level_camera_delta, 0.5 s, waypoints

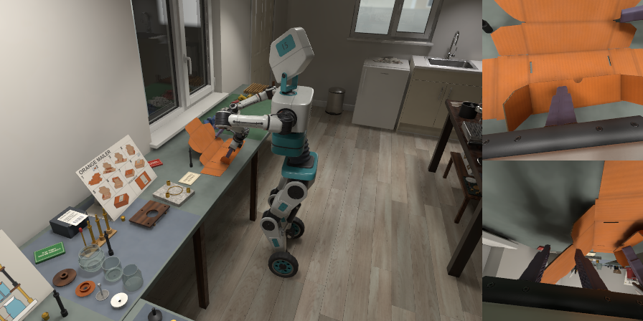R -186 981 2015, -55 50 -67, 78 0 -63, 55. L -77 1034 1809, -38 88 29, 32 -18 93, 0. Base. Camera 1064, 1 51 86, 100 -1 0

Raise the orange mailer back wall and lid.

R538498459500469500460 L502509498499500498501
